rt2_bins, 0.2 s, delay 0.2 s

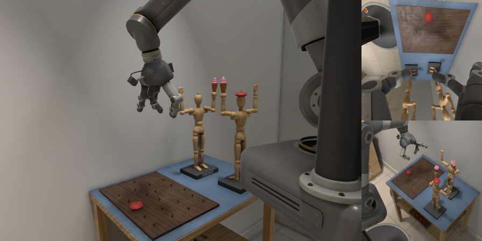R 492 219 330, 11 -24 -96, 95 30 3, 49, tips 0 -39 165, 30 122 160, 0 34 161, -30 123 158. Camera -278 472 454, 91 -36 -19, -37 -93 -3

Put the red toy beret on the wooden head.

0 123 147 96 138 133 153 181 128 129 128 128 127 129 128 126 127 128 127 129
